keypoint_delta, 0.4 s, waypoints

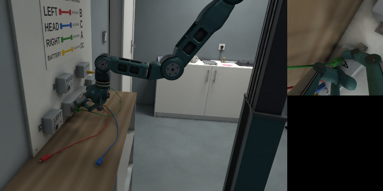R -254 394 850, -69 72 8, -71 -70 9, 40, tips 0 29 106, 23 13 151, -24 14 152. Base. Camera 455, 2 35 94, 100 -6 0

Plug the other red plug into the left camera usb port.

R505489499496497499503503498t500500499i500500501m501500500 B500500500
